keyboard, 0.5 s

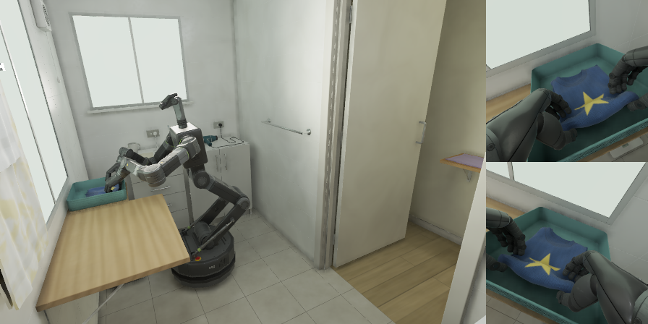R -889 665 1632, 15 94 -31, -90 0 -43, 31, tips 15 24 124, 21 70 125, 4 70 125, -13 71 122, -28 73 109. L -832 665 1510, -15 94 31, 91 0 42, 30, tips 15 -24 124, 21 -69 125, 4 -70 125, -13 -70 122, -27 -72 110. Base. Camera 712, -2 32 95, 100 5 0

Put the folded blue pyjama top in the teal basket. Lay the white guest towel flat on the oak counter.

R> d5 r20 w3 l1 z11 thumb 0 -3 0 index 0 3 0 middle 0 3 0 ring 0 3 0 little 0 3 0 L> d6 r20 w3 l1 z12 thumb 0 3 0 index 0 -3 0 middle 0 -4 0 ring 0 -4 0 little 0 -4 0
